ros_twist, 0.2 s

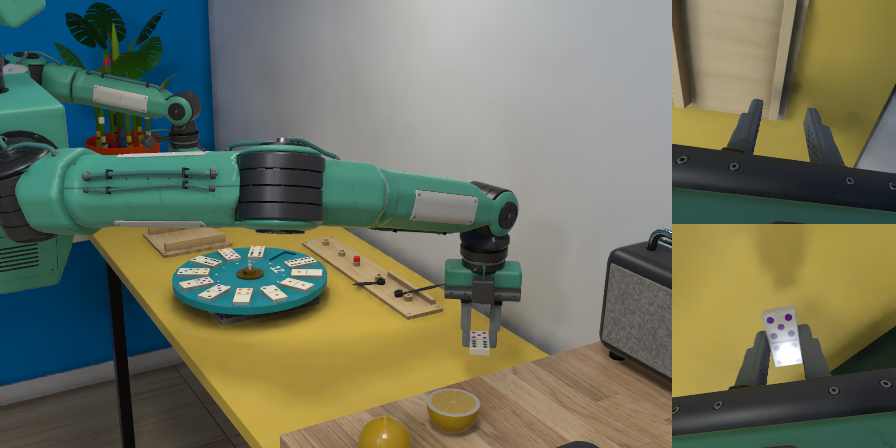R 662 -508 854, 1 0 -100, 82 -58 1, 29. L 513 417 845, 0 0 -100, 2 100 0, 42. Base. Camera -95 -1458 1461, 44 83 -33, 88 -47 0

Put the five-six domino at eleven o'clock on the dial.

right_twist: {linear: {x: -0.031, y: 0.222, z: 0.059}, angular: {x: 0.00, y: 0.01, z: -0.19}}
right_gripper: {position: 0.016}
left_twist: {linear: {x: 0.000, y: 0.000, z: 0.000}, angular: {x: 0.00, y: 0.00, z: 0.00}}
left_gripper: {position: 0.042}
cmd_vel: {linear: {x: 0.000, y: 0.000}, angular: {z: 0.00}}
